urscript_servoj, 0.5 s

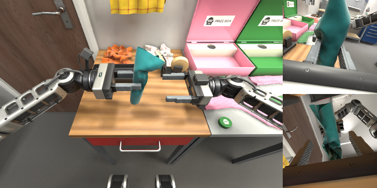R joints 28 54 -47 103 -31 53 84, 385 -86 939, -1 100 0, -100 -1 0, 84. L joints 30 44 -46 110 -47 44 -78, 384 13 972, 1 -100 -1, -100 -1 0, 39. Torso joints 382. Base. Head 0 52. Camera 115 0 1248, 62 0 -79, 0 -100 0
servoj([0.4808, 0.9399, -0.8200, 1.7976, -0.5332, 0.9312, 1.4666]) # right
rq_move(60) # right
servoj([0.5181, 0.7648, -0.7960, 1.9142, -0.8226, 0.7625, -1.3698]) # left
rq_move(165) # left
set_torso([0.382])
set_base([0.000, 0.000, 0.0000])
set_head([0.0004, 0.9076])

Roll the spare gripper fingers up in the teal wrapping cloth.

servoj([0.5354, 0.8349, -0.9072, 1.8345, -0.6257, 0.7879, 1.5297]) # right
rq_move(187) # left
